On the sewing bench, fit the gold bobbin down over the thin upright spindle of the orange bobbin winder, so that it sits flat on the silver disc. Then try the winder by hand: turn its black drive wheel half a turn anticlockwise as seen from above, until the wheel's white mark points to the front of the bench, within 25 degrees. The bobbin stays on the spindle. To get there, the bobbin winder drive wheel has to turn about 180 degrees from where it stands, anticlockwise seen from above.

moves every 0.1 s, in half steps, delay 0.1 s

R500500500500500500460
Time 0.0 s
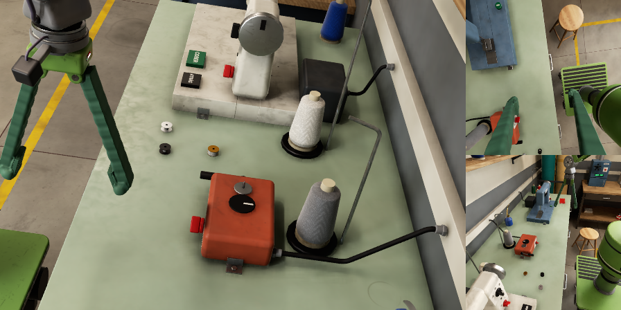C538 R457647412500600500400500506140e386517458

R505502512500506500460
R514508527500516500460
R524514548500526500500
R532520565500534500460
R537522579500536500460
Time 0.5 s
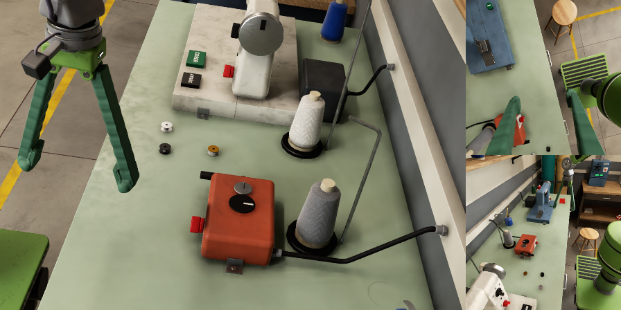C538 R461649420500600500402500520126e388517460

R542524587502536500460
R544526588502536498460
R544528588502536498460
R544528588502536498460
R546528588502536498461
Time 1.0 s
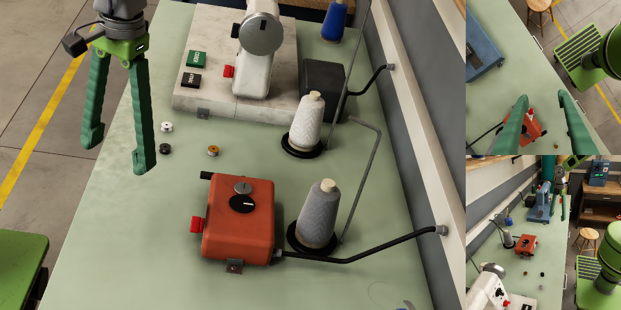C538 R472656444500600499415500552081e395519468

R544528588502536500500
R542528589502536500500
R542530589502536498500
R544532588502536498500
R544532586502536498500
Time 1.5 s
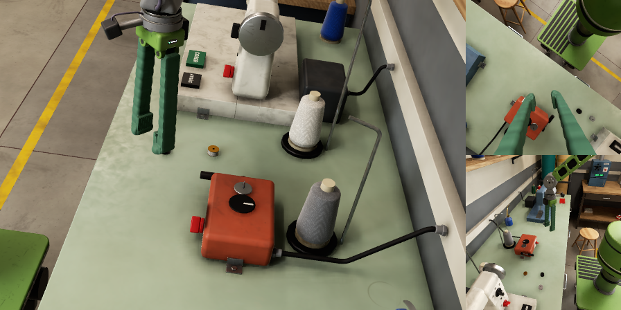C538 R484664468499600499438500578046e406525477

R544534586502536498500
R542536587502536498500
R542536587502536498500
R544538584504536498500
R544540584504536498500
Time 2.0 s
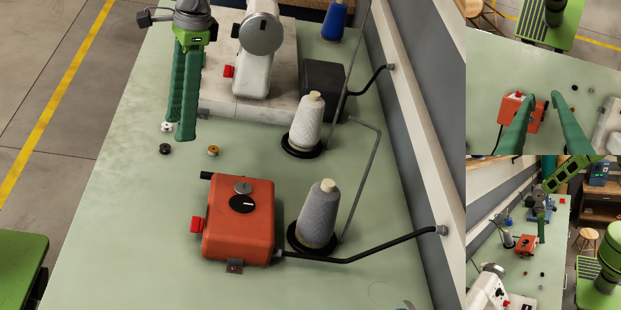C538 R496673492499600499468501595046e417534488

R541544583502536498500
R539548583502536498500
R539552579502536498500
R539556575502538498500
R537562573502536498500
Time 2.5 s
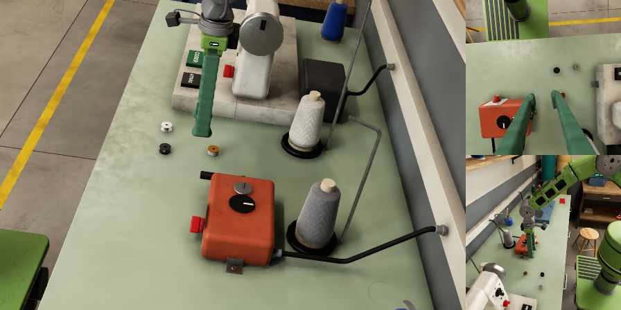C538 R507686514499600499502501600046e428548499

R532568567502536496500
R525566552502536496500
R517560535502536498500
R512546519502532498500
R507534509502526498500
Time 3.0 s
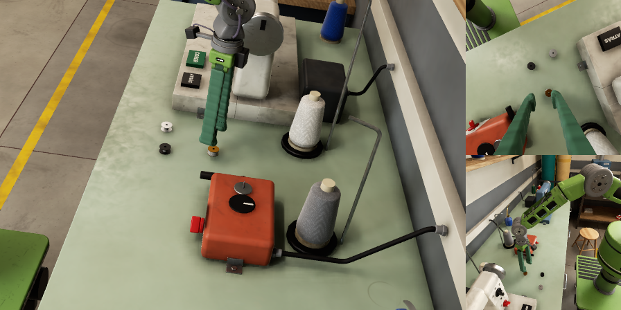C538 R514704528499600499536501593046e437566509

R502520504502520498500
R500512500502512498500
R500504500500506498500
R500500500
hold
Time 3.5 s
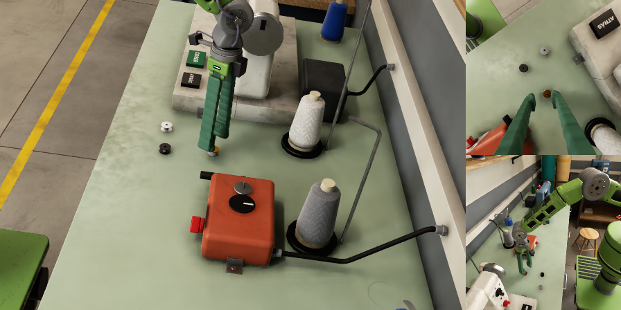C538 R514708529500600500548500588046e438570509

hold
R503498510
R506498518
R506504518
R503512510
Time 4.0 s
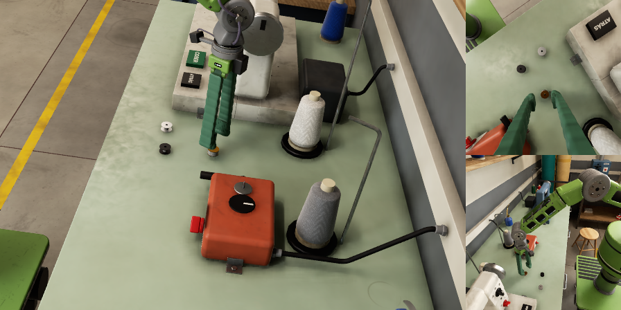C538 R515707532500600500548500588046e438570511

R500516502
R500522500
R500526500
R500528500
R500526500
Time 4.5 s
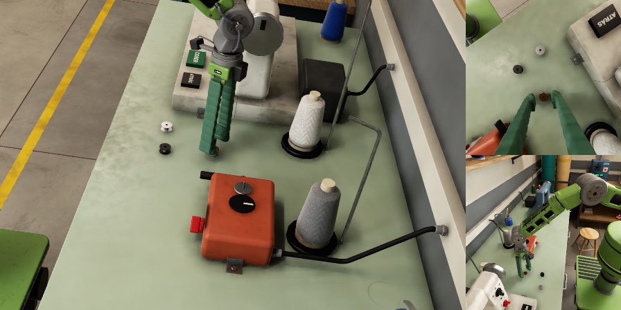C538 R515712533500600500548501588046e439574512

R500522500
R502514500
R500508500
hold
hold
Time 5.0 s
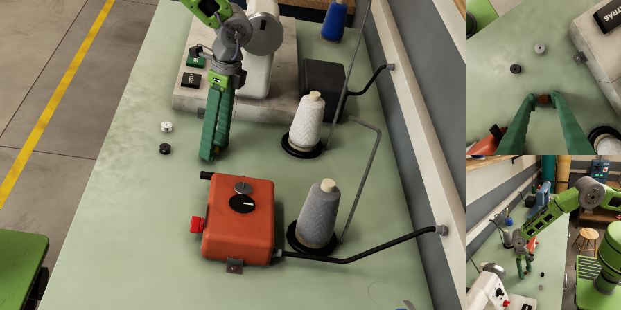C538 R516717533500600500548500588046e440578512

hold
R500500500500500500475
hold
hold
hold
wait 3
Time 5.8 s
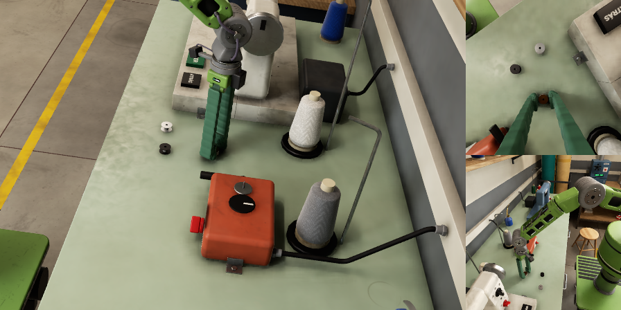C538 R515717533500600500548500588028e440578512

hold
hold
R500500500500500500494
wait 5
R500484498500510500500
R502464496500518500500
R505442484500524500500
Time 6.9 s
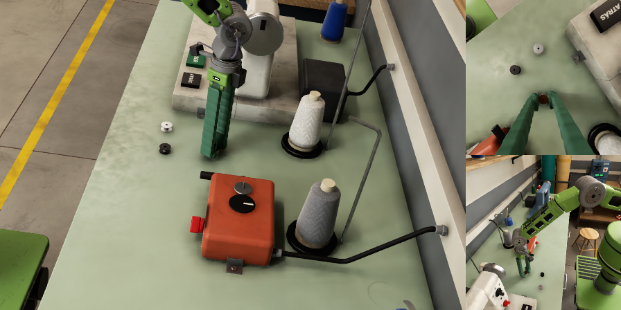C538 R516715532500600500552500585027e440577512

R509430469500528502500
R518426448500530502500
R520430432500530502500
R525440417500530500500
R528450409500530500500
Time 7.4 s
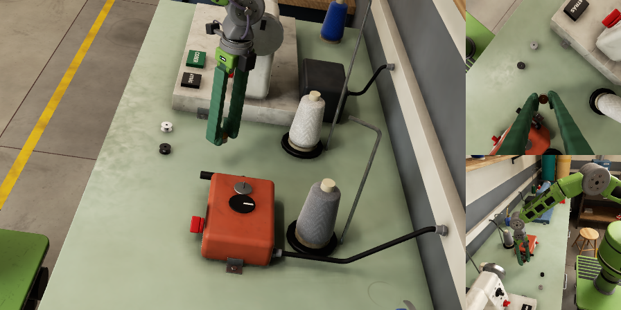C538 R520697519500600500573500569027e438566504

R530464405498530500500
R532472403498530500500
R530484403498530500500
R528494407500530500500
R523508424500530500500
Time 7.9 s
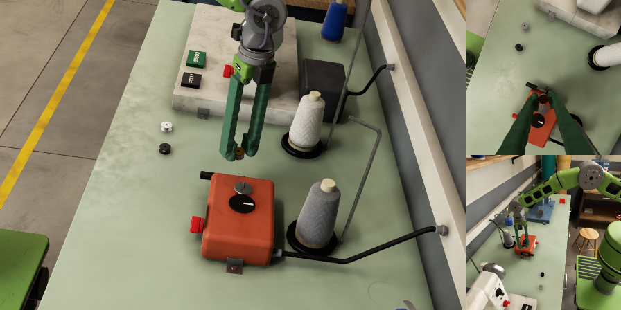C538 R527689496500600500588500547027e439566490

R519516444498528500500
R511520467498524498500
R505516486498520498500
R501512494498514498500
hold
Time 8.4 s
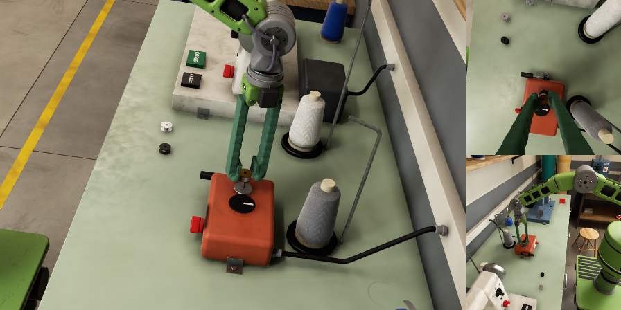C538 R531692482500600500597500524027e442572483

R500504500500502500500
hold
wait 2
R500500502
R500504502
R500508500
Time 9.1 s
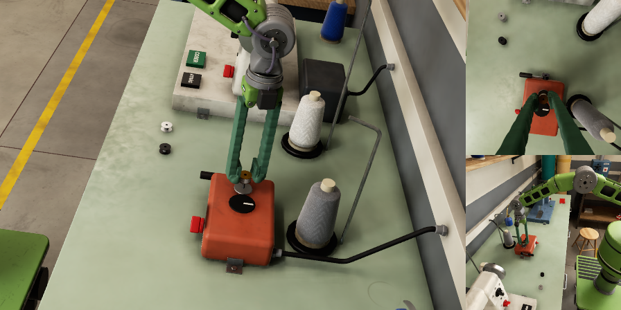C538 R531693482500600500598500521027e442573484

R500510500
R500510500
R500510500
R500510500
R500510500
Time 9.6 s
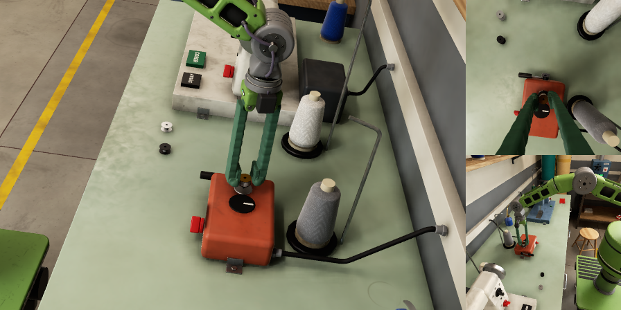C538 R531695482500600500598500521027e443574484

R500512500
R500512500
R500510500
R500508500
hold
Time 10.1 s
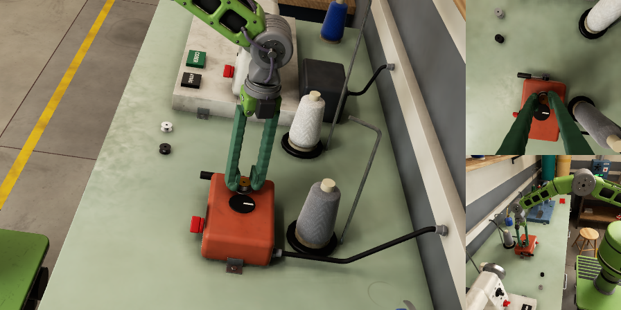C538 R531699482500600500598500521027e443576484

hold
hold
hold
R500502500500500500511
hold
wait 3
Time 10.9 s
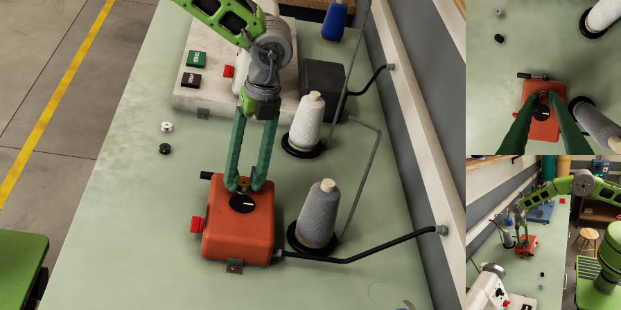C538 R531699482500600500598500521031e443576484

hold
R500492500
R500480500
R499472494
R498472482
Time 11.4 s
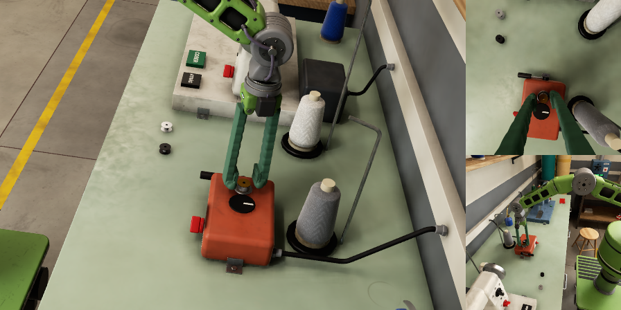C538 R531696482500600500598500521038e443575484

R499480468500500500462
R498494458
R498508456
R498518460
R500522474
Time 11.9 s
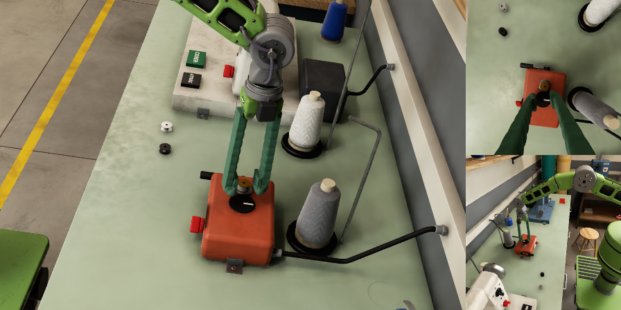C538 R531694472500600500598500521037e442573479

R499522490
R500516498
R500508500
R500502500
hold
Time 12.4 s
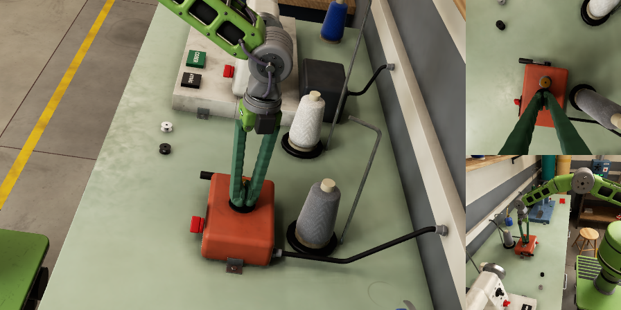C538 R530698470500600500598500521000e443575477

hold
R500506500
R500514500
R500520500500486500500
R500518500500462500500
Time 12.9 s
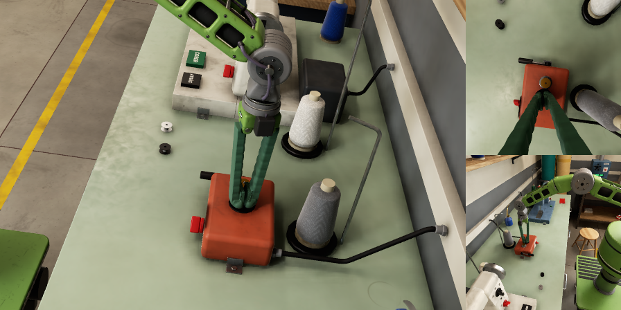C538 R530700470500600500597500523000e443576477

R500518500500440500500
R500516500500428502500
R500514500500422502500
R500512500500422500500
R500512500500422500500
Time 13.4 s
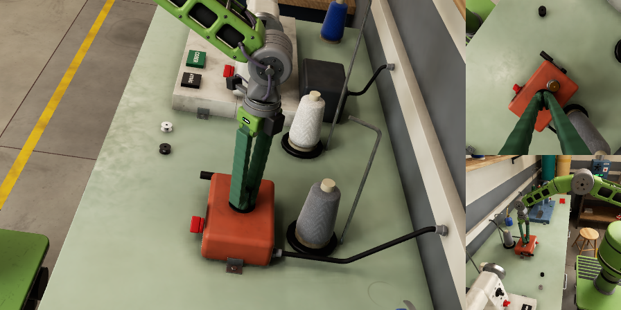C538 R530700470500600500567500574000e443577477

R500512500500422500500
R500512500500422500500
R500512500500422500500
R500510500500422500500
R500512500500422500500
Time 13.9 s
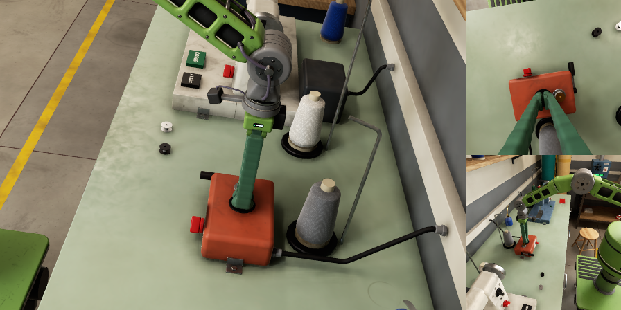C538 R531700470500600500500500600000e443576477

R498512500500420500500
R498512500498420500500
R498512500498422500500
R498512500500422502500
R498512500500422502500
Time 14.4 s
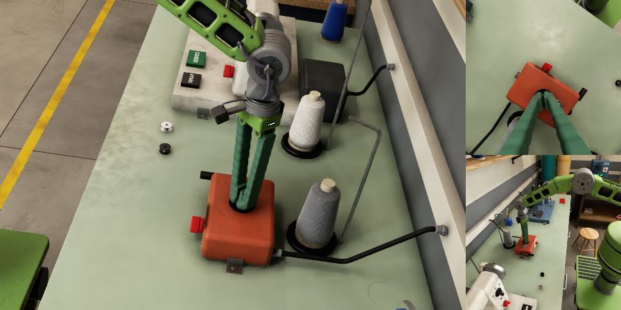C538 R531700470501600500438501579000e443576477

R498512500500422500500
R498512500500422500500
R500512500500422500500
R500512500500420500500
R500512500500422500500
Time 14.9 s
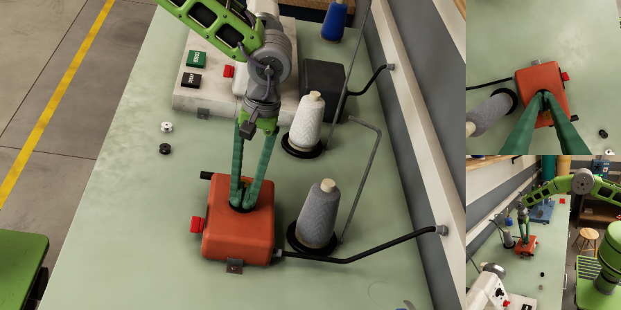C538 R531700470500600500400500510000e443576477

R500512500500438500500
R500512500500456500500
R500512500500474500500
hold
hold
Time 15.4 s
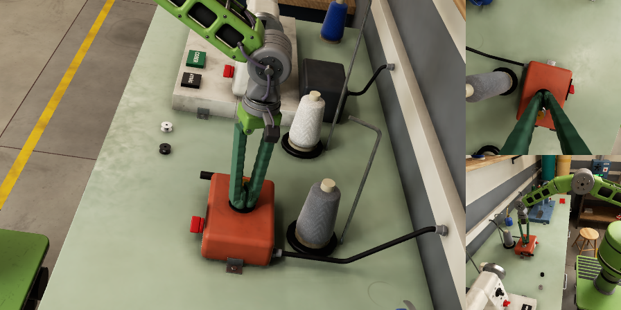C538 R531700470500600500405500468000e443576477

R500496500
R500478500500500502540
R500444500500500500540
R498420500500500500540
R498412500500500500540
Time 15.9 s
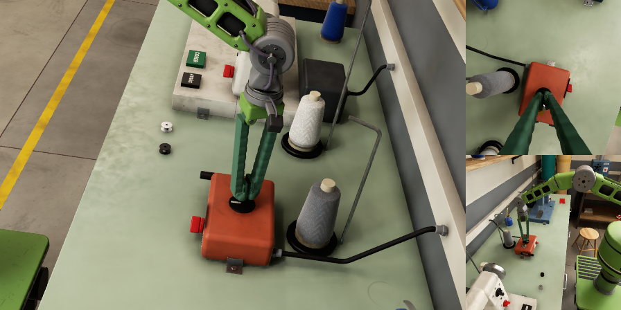C538 R531692470501600500406501467000e442573477

R500418500500500502540
R500438500500500502540
R500460500500500502540
R500482500500500502540
R500494500500500500540
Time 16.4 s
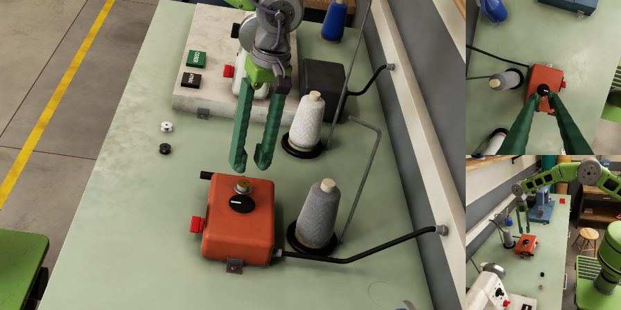C538 R530675470500600500406500467030e438564477

R500500500500500500540
R500500500500500500540
R500502500500500500538
hold
hold
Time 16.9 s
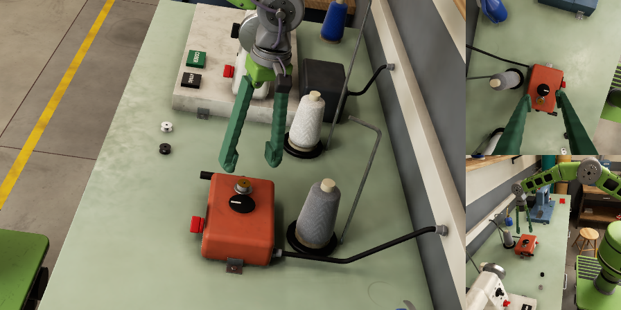C538 R530675470500600500406500467075e438564477

hold
hold
hold
hold
hold
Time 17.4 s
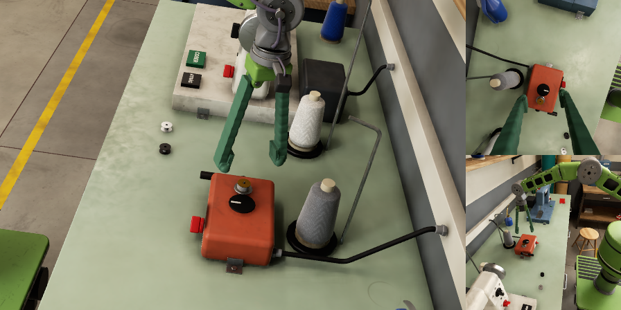C538 R530675470500600500406500467091e438564477

hold
hold
hold
hold
hold
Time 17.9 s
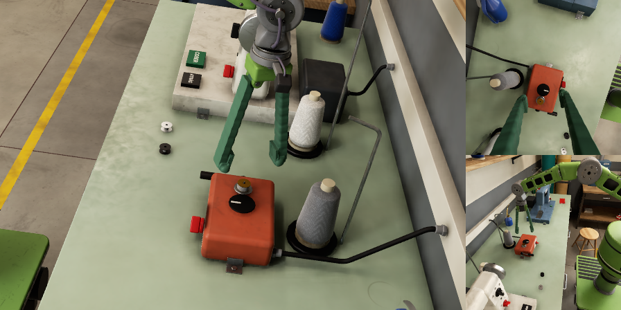C538 R530675470500600500406500467091e438564477

done
